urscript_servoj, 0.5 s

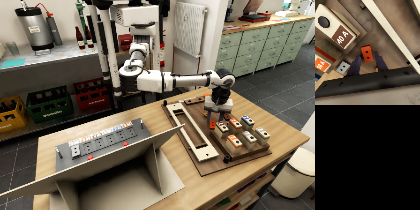R joints 40 86 -91 105 86 -90 110, 721 104 43, 0 0 -100, -71 -71 0, 40. Torso joints 676. Base. Camera 1094 -418 579, -69 41 -60, 51 86 -1
servoj([0.7067, 1.5016, -1.5958, 1.8322, 1.5026, -1.5630, 1.9119])
rq_move(163)
set_torso([0.676])
set_base([0.000, 0.000, 0.0000])

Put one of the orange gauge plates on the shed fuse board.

servoj([0.7063, 1.4775, -1.6185, 1.8275, 1.4734, -1.5466, 1.9095])
